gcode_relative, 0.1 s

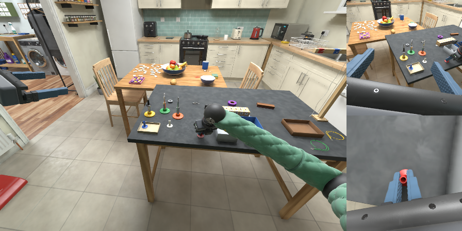R 740 -163 24, 44 9 -89, 20 -98 0, 11. L 573 363 382, 84 -49 -24, -53 -82 -21, 110. Camera 148 0 553, 82 -2 -57, -2 -100 0

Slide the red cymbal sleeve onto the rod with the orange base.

T1 G91 G1 X-0.1 Y-0.2 Z2.9 A0.0 B0.0 C0.0 S7.5
